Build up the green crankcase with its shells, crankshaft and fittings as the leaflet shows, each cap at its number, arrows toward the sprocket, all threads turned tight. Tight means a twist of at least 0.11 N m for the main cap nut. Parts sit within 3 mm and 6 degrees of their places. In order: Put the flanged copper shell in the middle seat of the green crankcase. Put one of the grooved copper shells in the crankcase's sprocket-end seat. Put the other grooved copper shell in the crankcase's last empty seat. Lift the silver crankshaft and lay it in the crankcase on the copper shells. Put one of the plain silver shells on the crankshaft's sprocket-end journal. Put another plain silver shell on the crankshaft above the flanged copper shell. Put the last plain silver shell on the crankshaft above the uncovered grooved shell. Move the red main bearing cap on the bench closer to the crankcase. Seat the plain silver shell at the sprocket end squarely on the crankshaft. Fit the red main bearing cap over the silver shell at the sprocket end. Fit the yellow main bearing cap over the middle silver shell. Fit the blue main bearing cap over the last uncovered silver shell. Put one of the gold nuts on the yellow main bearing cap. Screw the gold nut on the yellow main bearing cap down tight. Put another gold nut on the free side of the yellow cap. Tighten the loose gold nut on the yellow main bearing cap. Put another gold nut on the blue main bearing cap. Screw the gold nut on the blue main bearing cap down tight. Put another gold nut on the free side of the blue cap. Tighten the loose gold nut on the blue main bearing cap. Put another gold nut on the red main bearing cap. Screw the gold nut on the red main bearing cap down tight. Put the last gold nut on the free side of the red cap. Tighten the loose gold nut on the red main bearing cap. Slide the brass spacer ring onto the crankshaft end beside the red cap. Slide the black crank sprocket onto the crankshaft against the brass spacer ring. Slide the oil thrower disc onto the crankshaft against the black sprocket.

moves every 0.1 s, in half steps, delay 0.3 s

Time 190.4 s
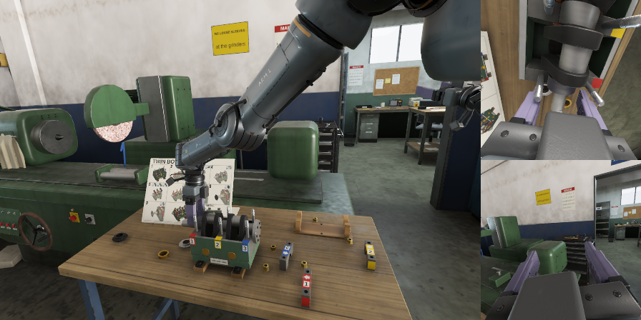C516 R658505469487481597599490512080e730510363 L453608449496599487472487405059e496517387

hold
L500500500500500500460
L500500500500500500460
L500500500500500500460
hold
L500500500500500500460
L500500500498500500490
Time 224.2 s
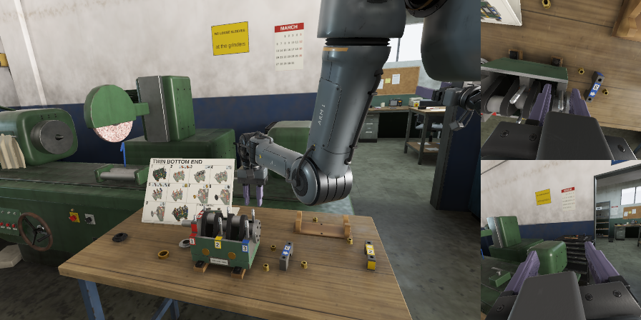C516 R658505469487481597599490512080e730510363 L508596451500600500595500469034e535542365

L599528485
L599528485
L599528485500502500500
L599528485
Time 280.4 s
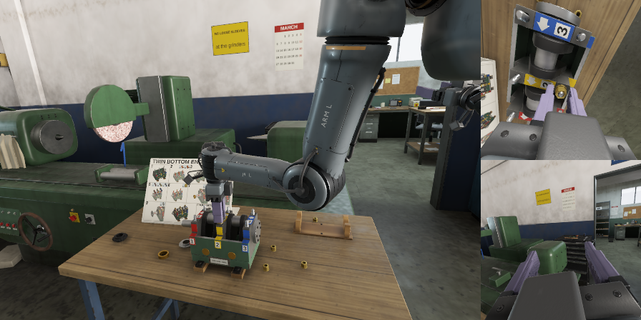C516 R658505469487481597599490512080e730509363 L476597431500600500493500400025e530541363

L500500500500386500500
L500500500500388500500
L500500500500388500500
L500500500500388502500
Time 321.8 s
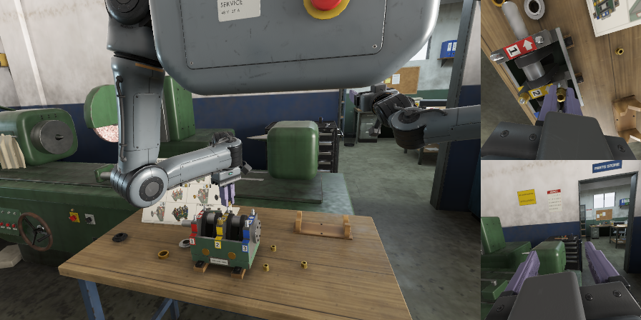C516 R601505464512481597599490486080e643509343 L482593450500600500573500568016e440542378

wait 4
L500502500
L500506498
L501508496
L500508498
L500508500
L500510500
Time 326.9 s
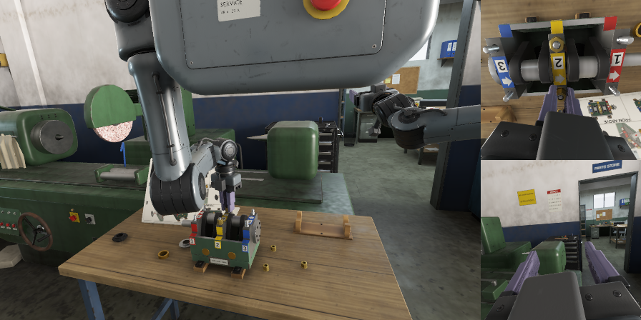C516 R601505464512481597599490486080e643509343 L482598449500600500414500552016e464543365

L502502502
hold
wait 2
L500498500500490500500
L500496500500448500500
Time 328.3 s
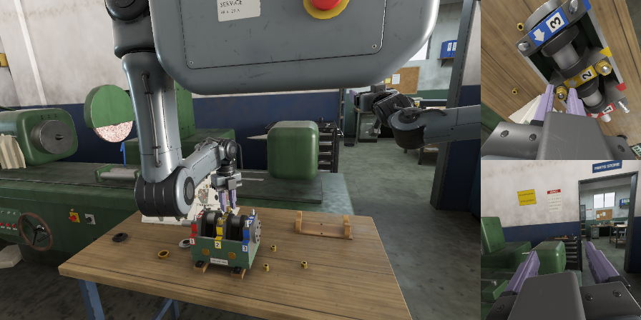C516 R601505464512481597599490486080e643509343 L482598449500600500425500434025e457543363

L500500500502386502500
L500500500502386502500
L500500500500388500500
L500500500500388498500
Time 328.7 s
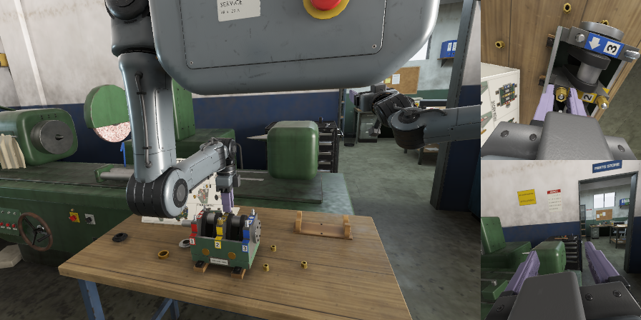C516 R601505464512481597598490486080e643509343 L483598449500600500502500400025e453543363

L500500500500386500500
L500500500500386500500
L500500502502388500500e481500524
L500500500500388500500
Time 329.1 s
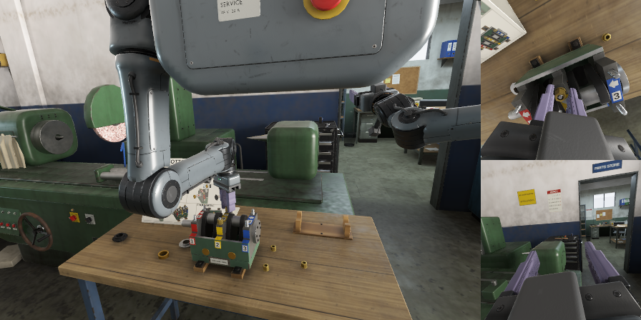C516 R601505464512481597598490486080e643509343 L483598449500600500578500437025e450543365

L498500500500388500500
L500500500500386502500
L500500500500386500500
L500500502500388500500
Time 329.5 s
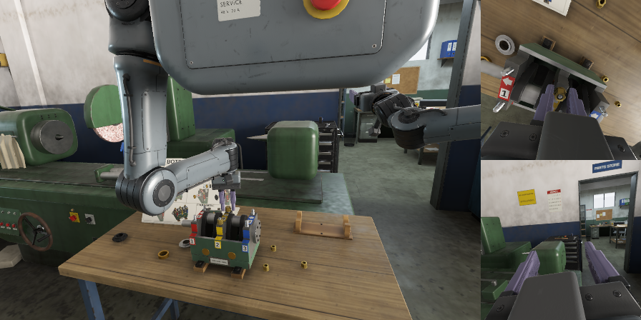C516 R601505464512481597599490486080e643509343 L483598449501600500600499508025e447543369

L500500498500388500500
L500502500502388500500
L500504500500398500500e498500518
L500504500500440500500
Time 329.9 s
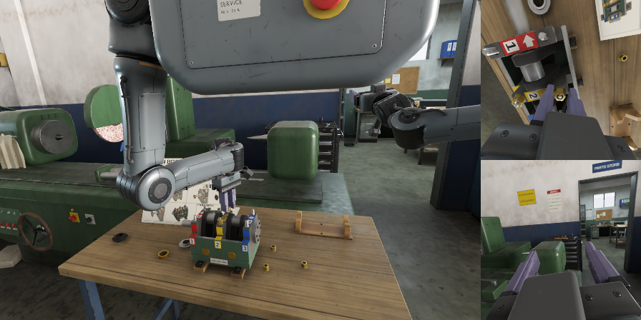C516 R601505464512481597598490486080e643509343 L483598449500600500558500582025e445543375

L500500500500482500500
L500500500
hold
hold
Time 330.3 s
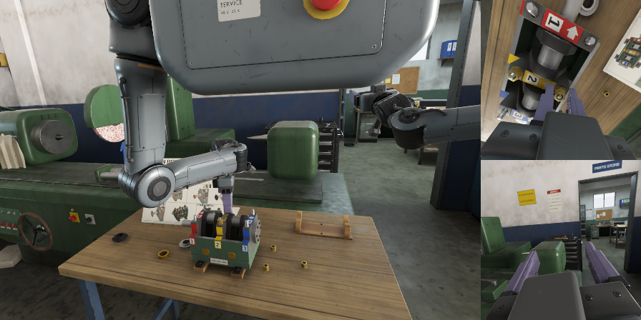C516 R601505464512481597599490486080e643510343 L483598449500600500502500600025e444543378

L500500500500500500475
hold
hold
hold
hold
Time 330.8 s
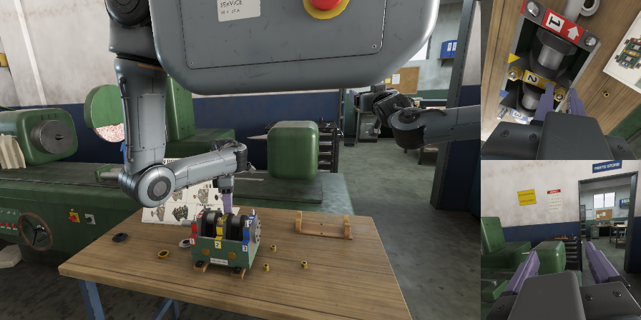C516 R601505464512481597599490486080e643509343 L483598449500600500502500600023e444542379

L500500502500530500500
L500500502500578500500
L500500502500606500500
L500500502500612500500
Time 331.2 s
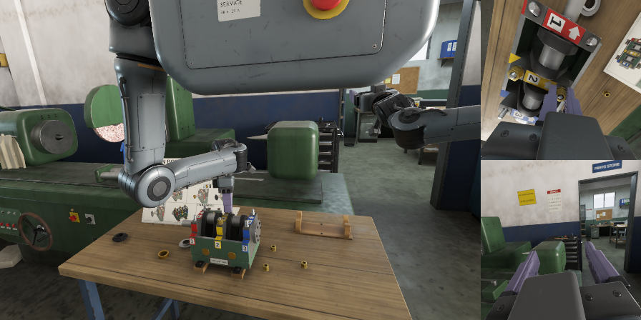C516 R601505464512481597599490486080e643509343 L483598449500600500511500599016e444543378

L500500502500614500500
L500500502500614500500
L500500502500614500500
L501500504500614500500
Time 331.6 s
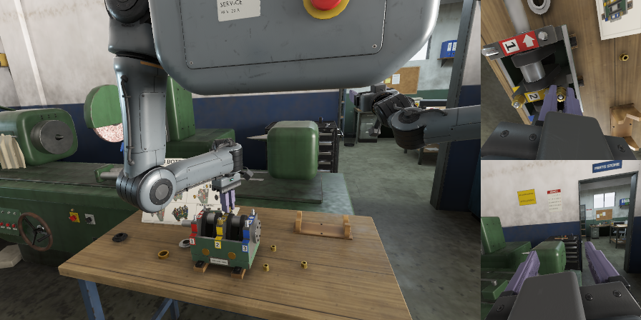C516 R601505464512481597599490486080e643509343 L482598449500600500581500558016e446543371

L501500504500614500500
L501500504500612500500
L502500502498612502500
L502500502498614502500
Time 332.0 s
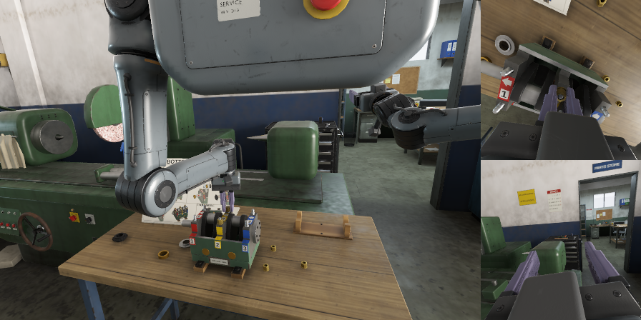C516 R601505464512481597599490486080e643509343 L482598449500600500599500485016e448543367

L502500502500614500500
L504500503500612500500
L504500503498612500500
L504500503498614500500
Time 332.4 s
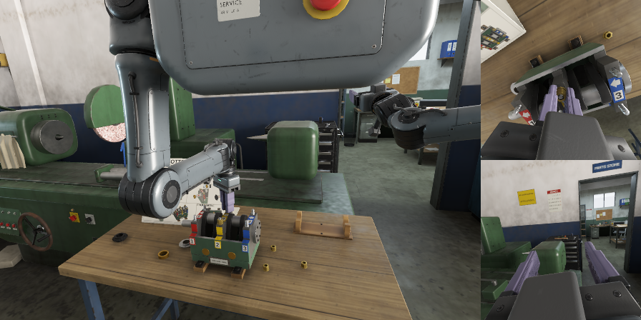C516 R601505464512481597599490486080e643509343 L482598449500600500543500410016e452543363

L504500503498614500500
L504500501498612500500
L502500500498612500500
L502500500498614500500
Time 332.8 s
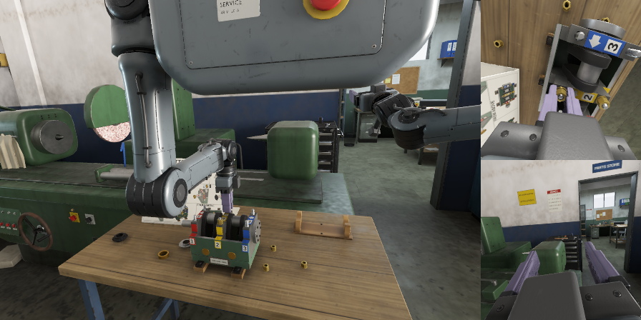C516 R601505464512481597599490486080e643509343 L482598449500600500458500409016e456543363

L502500500498614500500e521500509
L502500500498614500500
L502500500498614500500
L502500500498612502500
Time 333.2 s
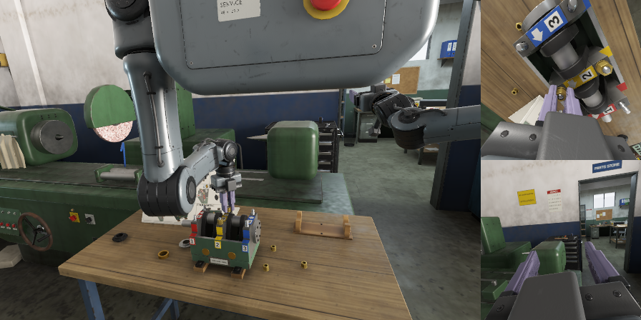C516 R601505464512481597599490486080e643509343 L482598449500600501407500463016e459543364

L500500500498582502500
L500500500498536500500
hold
hold
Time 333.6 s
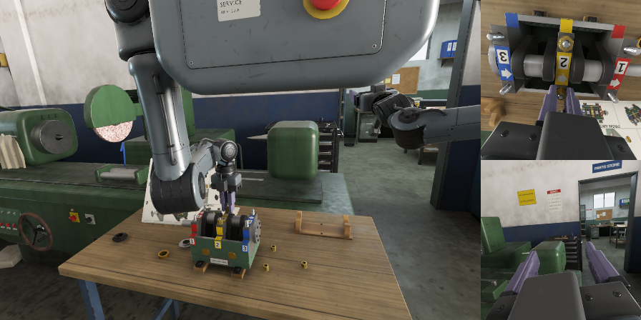C516 R601505464512481597598490486080e643509343 L482599449500600501410500545016e464543366

L500500500498498502510
L500498500498500502509
L500498500500500500500
hold
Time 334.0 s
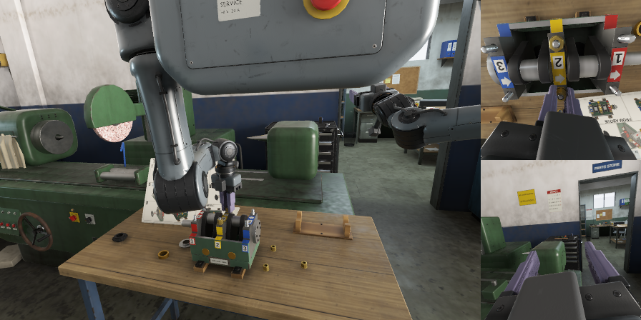C516 R601505464512481597599490486080e643509343 L482599449500600501415500552016e465543367

L500500498500488500500
L500496500500446500500
L500492500500406500500
L500494500500390500500
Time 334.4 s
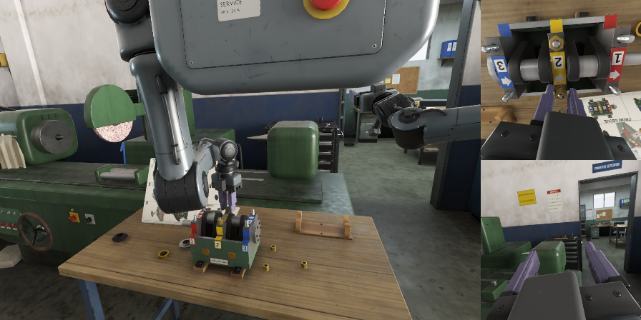C516 R601505464512481597599490486080e643509343 L483598449500600501413500549025e465543367

L500498500500386500500
L500500500502386500500
L500500500502388500500
L500500500500388500500
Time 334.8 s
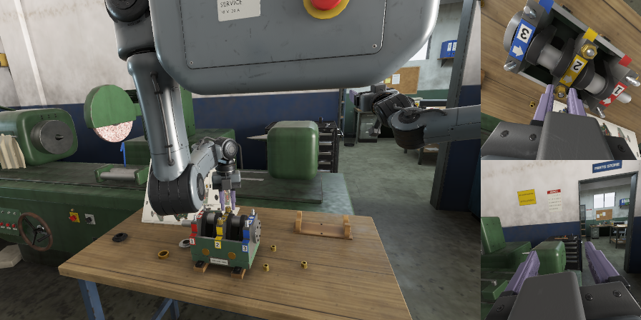C516 R601505464512481597599490486080e643509343 L482597449500600500404500472025e462543364

L500500500500388500500
L500500500502386502500
L500500500502388502500
L500500500502388500500
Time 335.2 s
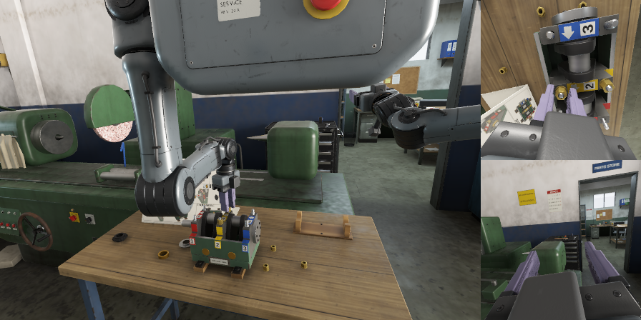C516 R601505464512481597599490486080e643509343 L482597449500600500459500409025e457543363

L500500500502386500500
L500500500500388500500
L500500500500388500500
L500500500502388500500e480500516
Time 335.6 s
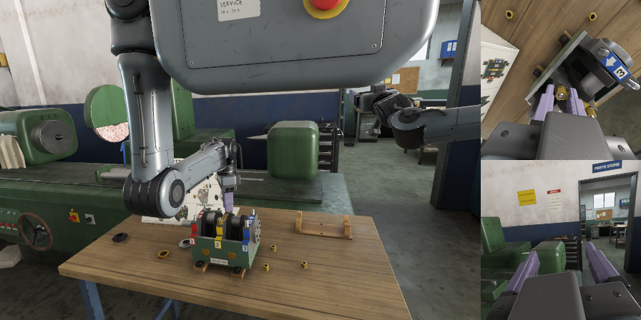C516 R601505464512481597599490486080e643509343 L482597449500600500544500410025e452543363

L500500500502386500500
L500498500500386500500
L500500500500388500500
L500500500500388500500
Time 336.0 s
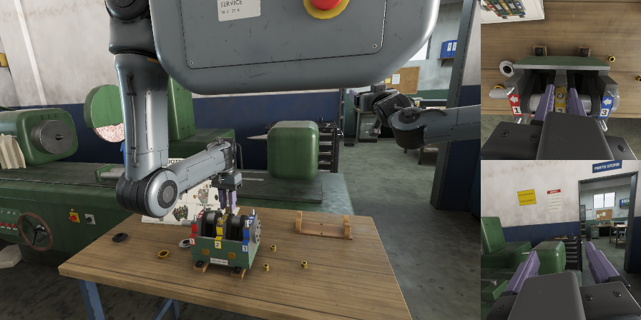C516 R601505464512481597599490486080e643509343 L482597449500600500594500465025e449543365

L500500500500386500500
L500500502502388500500
L500500500502388502500
L500502500500388500500
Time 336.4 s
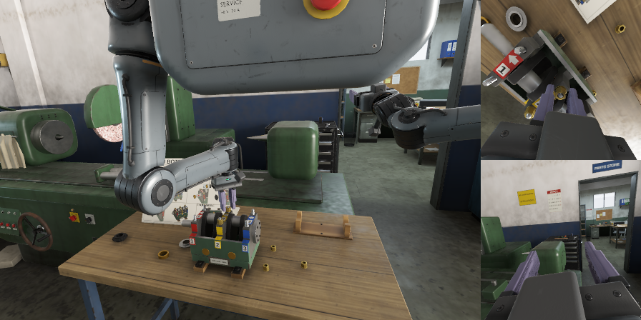C516 R601505464512481597599490486080e643509343 L482597449500600500581500559025e446543371

L498504500500398500500e492500531
L500504500500440500500
L500502500500482500500
hold
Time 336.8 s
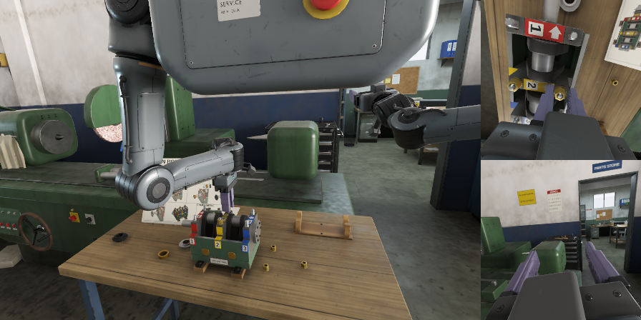C516 R601505464512481597598490486080e643510343 L482598449500600500510500599025e443542377

hold
L500500502500500500475
hold
hold
hold
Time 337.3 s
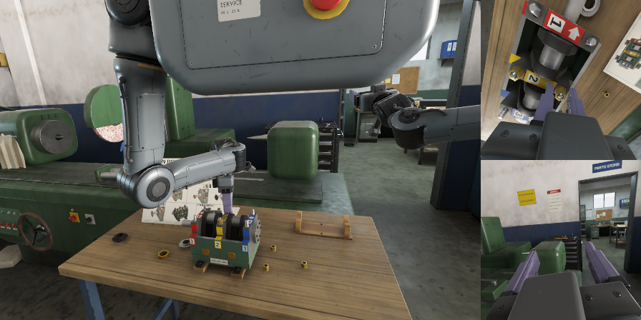C516 R601505464512481597599490486080e643510343 L482598449500600500502500600025e443543378

hold
hold
L500498502500512500500
L500498502500554500500
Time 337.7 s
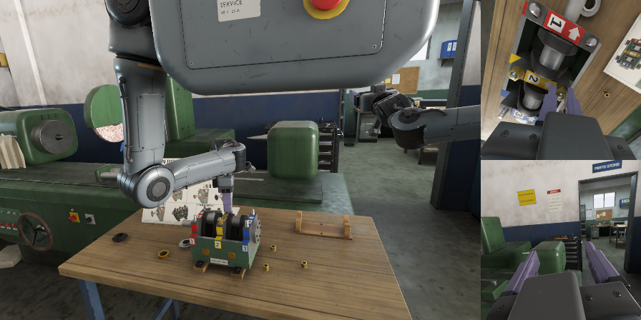C516 R601505464512481597599490486080e643509343 L482598449500600500502500600017e443543378

L500498502500594500500
L500498502500610500500
L500498502500612500500
L500498502500614500500
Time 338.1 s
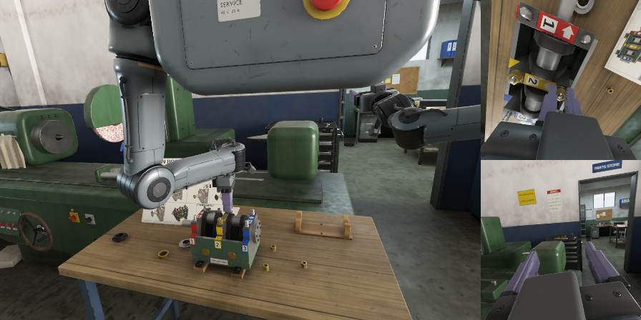C516 R601505464512481597599490486080e643510343 L482598449500600500520500598016e444543376

L500498502498614500500
L500498502498612500500
L500498502500612500500
L500500502500614500500
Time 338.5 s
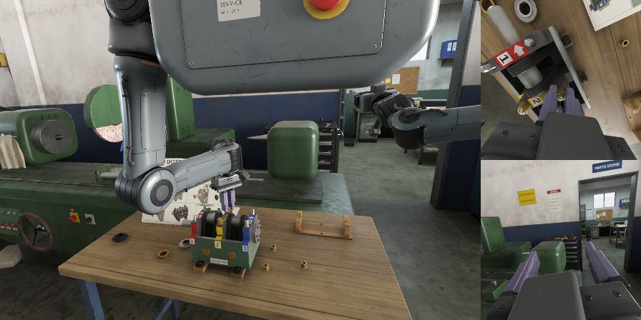C516 R601505464512481597599490486080e643509343 L482598449500600500587500549016e446543370

L500500502498614500500
L500500502498614500500
L500500502500612500500
L502500502500612500500
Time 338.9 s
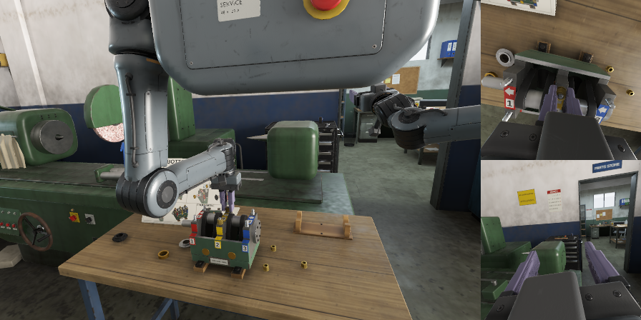C516 R601505464512481597599490486080e643509343 L482598449500600500589500454016e450543365

L502500500498612500500
L502500500498612500500
L500500500498614500500
L500500500498614500500
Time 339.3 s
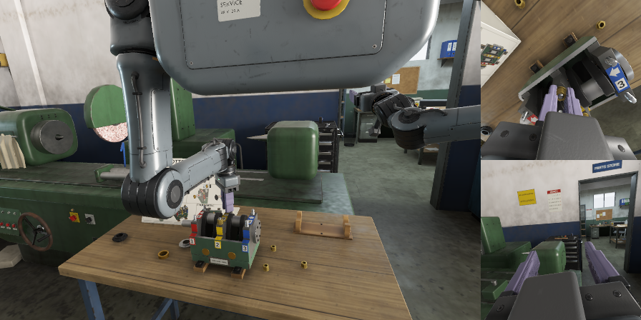C516 R601505464512481597599490486080e643509343 L482598449500600500533500406016e453543363

L500500500498612500500
L502500500498612500500
L500500500498612500500e519500509
L500500500498612500500
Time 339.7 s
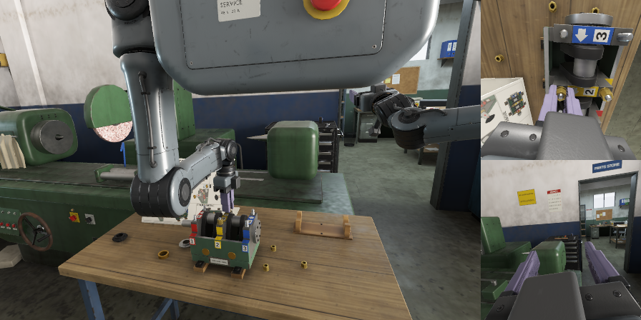C516 R601505464512481597598490486080e643510343 L482598449500600500448500414016e457543363

L500500500498614500500
L500500500498614500500
L500500500498602502500
L500500500498560502500
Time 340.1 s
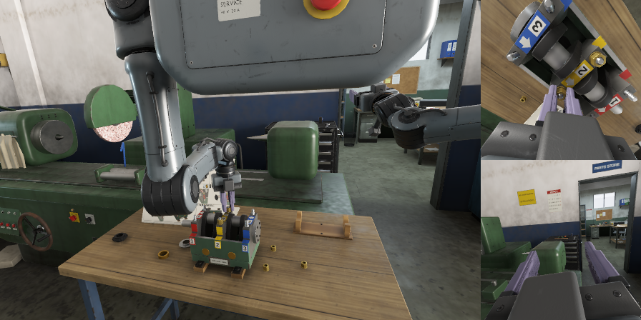C516 R601505464512481597598490486080e643509343 L482598449500600501400500495016e463543365

hold
hold
L500498500500500500510
L500498500500500500509
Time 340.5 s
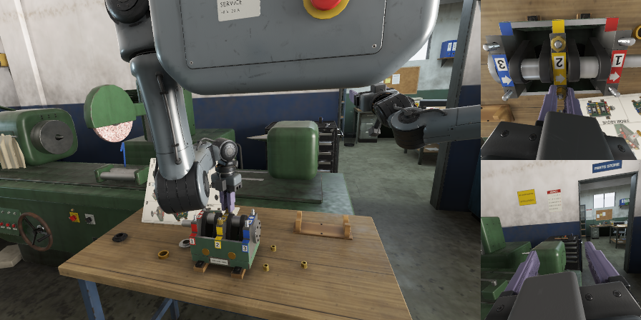C516 R601505464512481597598490486080e643509343 L482598449500600500414500552016e466543368

hold
L500498500
hold
L500498500500470500500
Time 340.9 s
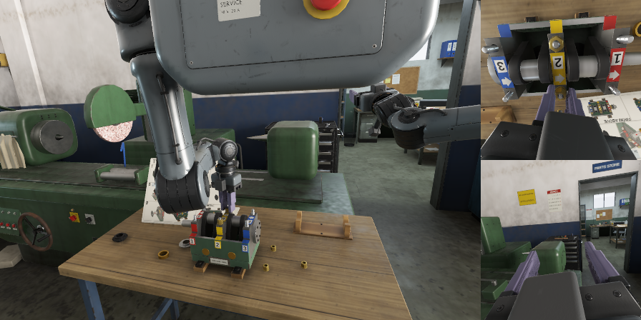C516 R601505464512481597599490486080e643509343 L482598449500600500415500552026e466543367

L500494500500422500500
L500496500500394500500
L500498500500388500500
L500500500502388500500
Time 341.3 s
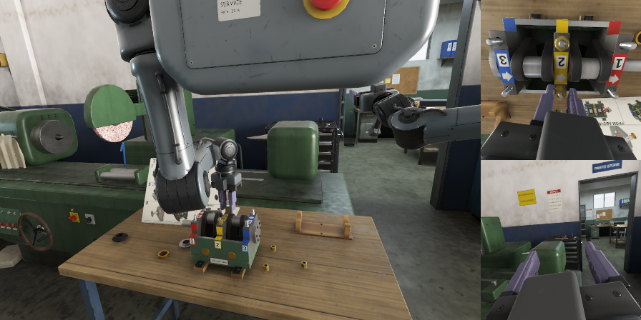C516 R601505464512481597599490486080e643509343 L482598449500600500407500536025e466543367

L500500500502388502500
L498500500500386502500
L500500500502386500500
L500500498502388500500
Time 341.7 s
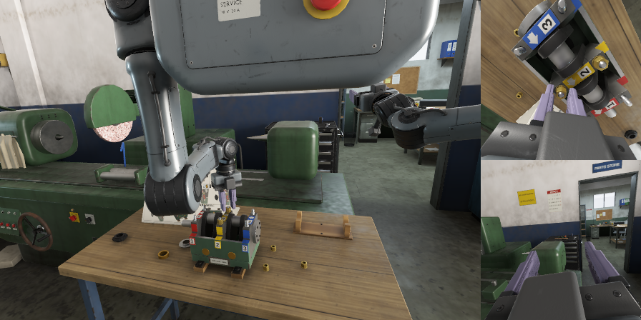C516 R601505464512481597599490486080e643509343 L482597449500600500412500453025e462543364

L500500500502388500500
L500500502502388500500
L500500500500386500500
L500500500500386500500
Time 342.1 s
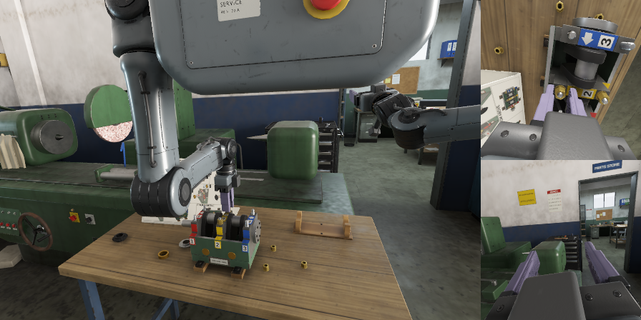C516 R601505464512481597599490486080e643509343 L482597449500600500491500400025e455543363

L502500500502388500500
L500500500502388502500
L498500500500388500500
L500500502500388500500e481502520
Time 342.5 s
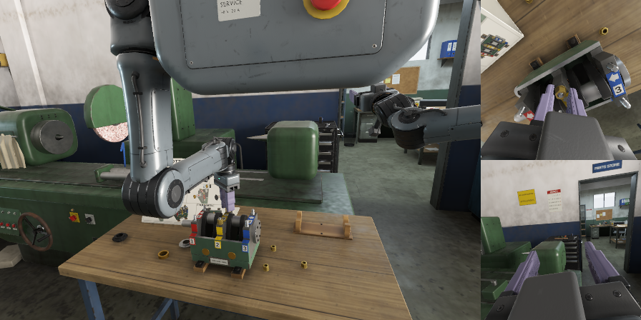C516 R601505464512481597599490486080e643509343 L482597449500600500562500422025e453543363

L502500500500386500500
L500498500502386500500
L500500498500388500500
L500500500500388500500
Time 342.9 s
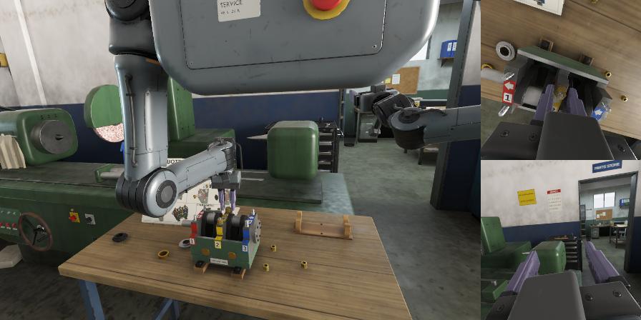C516 R601505464512481597599490486080e643510343 L482597449500600500600500497025e448543366

L500500502500386502500
L498502500500388502500
L500504500502388500500
L500504500502418500500
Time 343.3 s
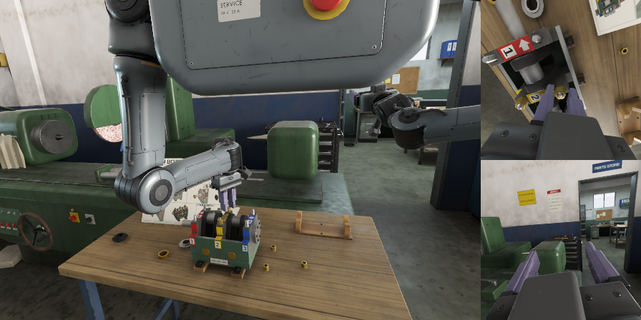C516 R601505464512481597598490486080e643510343 L482597449500600500557500582025e444543373

L500500500500464500500
L500500500
hold
L500500500500500500475
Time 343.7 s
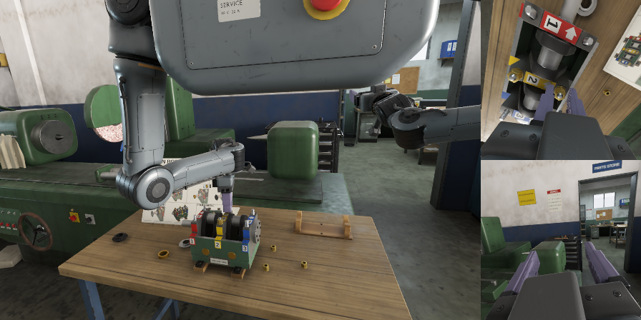C516 R601505464512481597598490486080e643510343 L482598449500600500503500600025e443543376

hold
hold
hold
hold
hold
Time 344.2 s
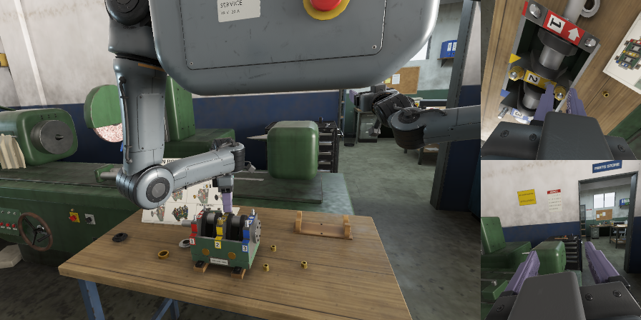C516 R601505464512481597599490486080e643510343 L482598449500600500501500600025e443543377

L500500500500502500500
L500500500500532500500
L500500500500576500500
L500500500500604500500
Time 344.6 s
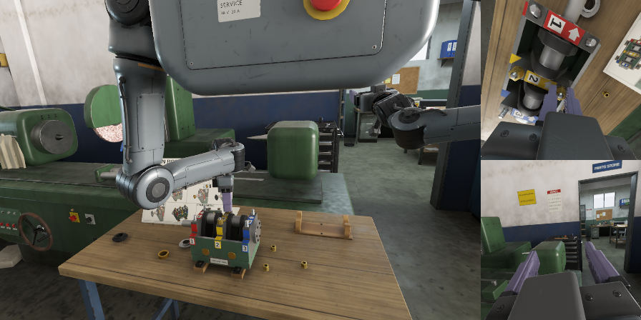C516 R601505464512481597599490486080e643510343 L482598449500600500502500600016e443543377

L500500500498614500500
L500500500498614500500
L500500500498612500500
L500500500498612500500
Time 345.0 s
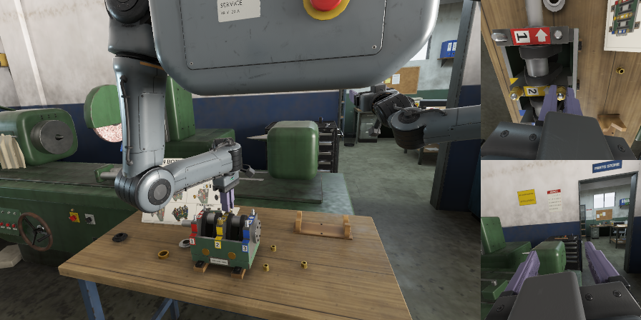C516 R601505464512481597599490486080e643510343 L482598449500600500567500574016e445543371

L500500500498612500500
L500500500498612500500
L500500500498614500500
L500500500498614500500
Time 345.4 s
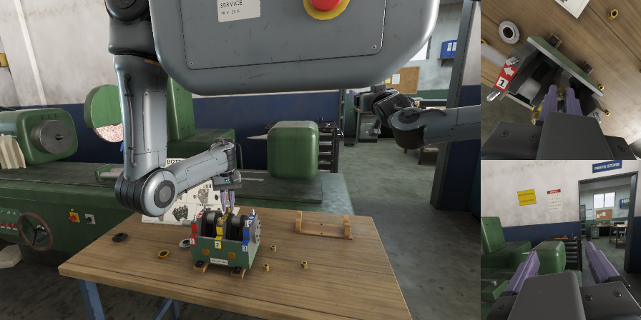C516 R601505464512481597599490486080e643510343 L482598449500600500600500508016e447543367

L500500500498612500500
L500500500498612500500
L500500500500614500500
L500500500498614500500
